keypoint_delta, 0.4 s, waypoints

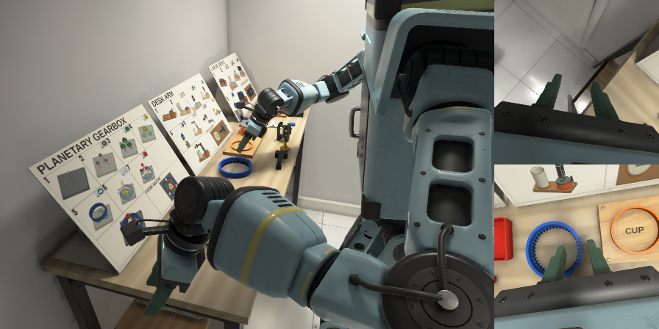R -21 506 1029, -49 87 8, 17 1 99, 36. L -159 453 349, -47 87 -12, -23 1 97, 50. Base. Camera 576, 0 49 87, 100 0 0

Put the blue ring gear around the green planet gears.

R499505500502501512498500489 L500500500 B500500500
